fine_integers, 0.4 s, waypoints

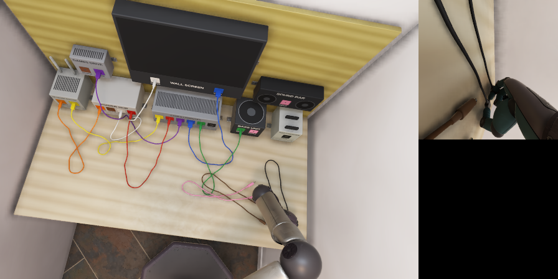R 354 -343 3, -72 -15 -68, 20 -98 0, 9, tips 17 30 107, 18 65 108, 6 44 74, -10 40 66, -22 39 59. Base. Camera 313 88 1158, 33 -7 -94, 11 -99 11
35450,-34326,255,27931,2751,-12181,937,1744,2978,10655,1773,6474,10807,629,4356,7435,-1004,3980,6636,-2160,3903,5930,0,0,0

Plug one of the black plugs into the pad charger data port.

35428,-34283,131,27958,2774,-12044,212,1717,3484,10637,1771,5983,10804,625,4289,7428,-1010,3983,6651,-2105,3925,5904,2,70,0
